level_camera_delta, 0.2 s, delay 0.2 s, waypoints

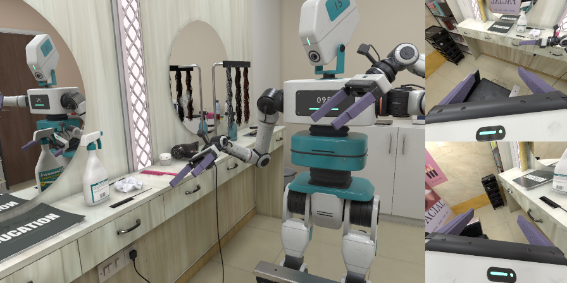R -120 356 1069, -52 31 -80, -65 46 60, 128. L 305 132 848, -79 61 -5, -7 0 100, 128. Base. Camera 1332, -1 21 98, 100 5 0

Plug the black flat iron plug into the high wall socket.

R500500500500500499500 L500500500499500500500 B484500498
